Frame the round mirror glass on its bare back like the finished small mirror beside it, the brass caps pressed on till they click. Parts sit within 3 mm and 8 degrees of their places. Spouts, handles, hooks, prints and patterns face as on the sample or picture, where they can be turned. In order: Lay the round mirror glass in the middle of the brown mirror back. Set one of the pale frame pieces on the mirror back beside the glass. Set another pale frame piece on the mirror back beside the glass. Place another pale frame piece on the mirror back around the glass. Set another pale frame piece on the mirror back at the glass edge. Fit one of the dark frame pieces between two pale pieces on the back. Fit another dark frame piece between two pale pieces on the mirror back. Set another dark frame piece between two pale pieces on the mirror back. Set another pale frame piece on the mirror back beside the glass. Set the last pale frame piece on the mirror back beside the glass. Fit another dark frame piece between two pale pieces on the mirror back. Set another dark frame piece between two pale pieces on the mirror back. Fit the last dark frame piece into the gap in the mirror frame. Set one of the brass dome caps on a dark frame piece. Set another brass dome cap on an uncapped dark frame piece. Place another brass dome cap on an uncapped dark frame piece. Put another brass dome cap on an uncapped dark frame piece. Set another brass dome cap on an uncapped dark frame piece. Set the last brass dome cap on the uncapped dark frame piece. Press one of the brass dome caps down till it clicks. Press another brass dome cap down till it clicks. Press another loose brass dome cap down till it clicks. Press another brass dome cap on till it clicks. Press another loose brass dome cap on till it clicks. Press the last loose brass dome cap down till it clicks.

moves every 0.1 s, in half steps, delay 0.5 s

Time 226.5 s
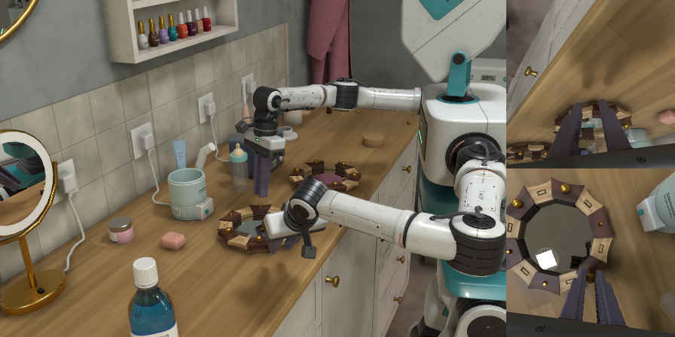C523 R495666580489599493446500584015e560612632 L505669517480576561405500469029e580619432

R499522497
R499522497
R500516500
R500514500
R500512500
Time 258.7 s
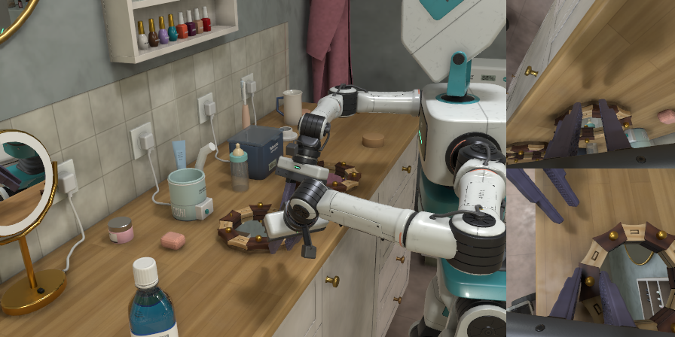C523 R511673544472591470426499567030e560616633 L505669517480576561405500469029e580619432

R523464564503516492500
R533476594504524490500
R536480603504524490500
R538484605504522490500
R537488602504520493500
R535494598504522498500
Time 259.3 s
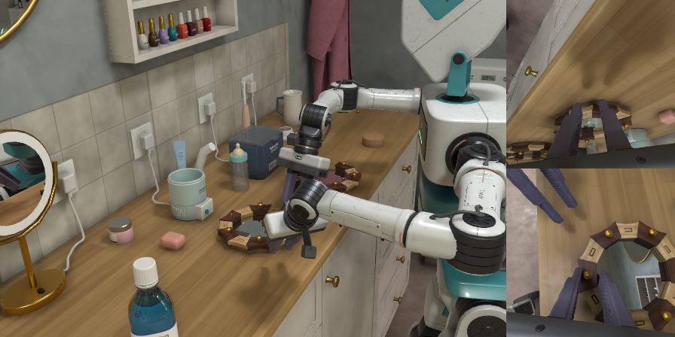C523 R514666551473592473430500571030e561612639 L505669517480576561405500469029e580619432

R530498595504528500500
R529500596504532500500
R533502601506530502500e555492570
R537502606505528503500e566492572
R538502609505528503500
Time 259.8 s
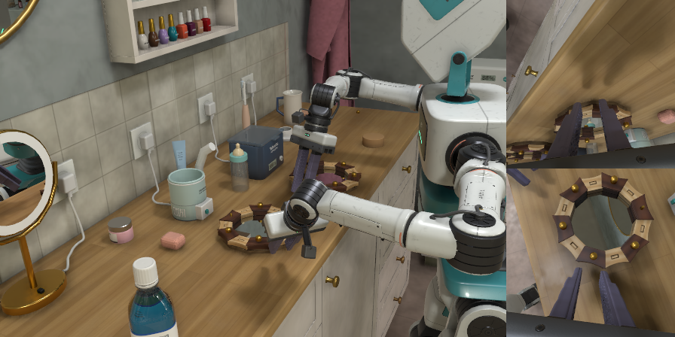C523 R524662579473594481446502584030e570610661 L505669517480576561405500469029e581619432

R536502608504528500500
R536500608504528500500
R536500608505526503500
R536500608505526503500
R538502609504528500500
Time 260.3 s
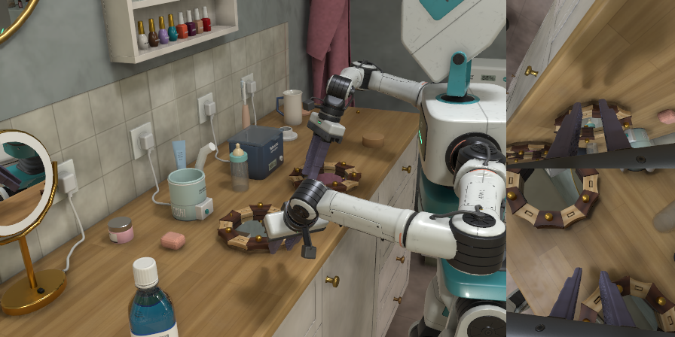C523 R532662604466594491469498595030e582608676 L505669517480576561405500469029e581619432

R539502607503528502500e595510534
R539502607505528503500e598510529
R539502607505528503500e591514517
R536502608506528502500e589516513
R536500608503528502500
